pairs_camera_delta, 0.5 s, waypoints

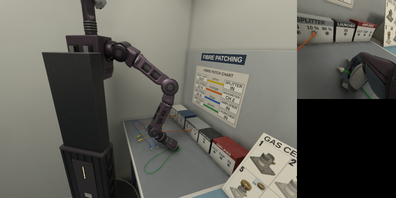R 156 306 868, 21 68 70, 89 16 -43, 1, tips 15 29 89, 16 47 90, 6 37 55, -8 34 50, -18 33 45. Base. Camera 576, 1 -94 -34

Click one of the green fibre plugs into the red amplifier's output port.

position x=+12 y=-40 z=-27 rotation rx=+0.3 ry=+4.0 rz=+2.3 grip=-1 thumb thumb_x=+0 thumb_y=+6 thumb_z=-2 index index_x=+1 index_y=-6 index_z=-3 middle middle_x=+0 middle_y=+1 middle_z=-2 ring ring_x=+0 ring_y=+1 ring_z=-3 little little_x=+0 little_y=+2 little_z=-2 | base forward=+0 left=+0 turn_left=+0.0
